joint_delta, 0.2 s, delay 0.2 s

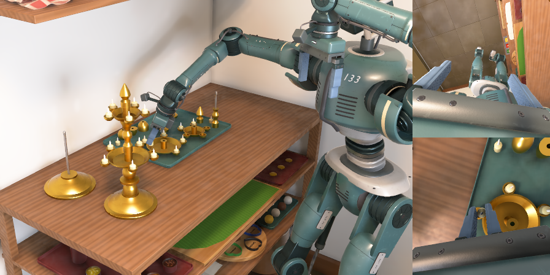R joints 96 68 -119 91 -113 53 66, 519 -474 68, 36 -22 -91, -52 -85 1, 17. L joints 154 38 -110 104 -38 101 -118, 316 156 468, 0 0 -100, 0 -100 0, 110. Torso joints 449. Base. Camera 1093 1114 921, -40 -80 -45, -90 44 2

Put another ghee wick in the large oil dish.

R484483501498494488514498 B500500500
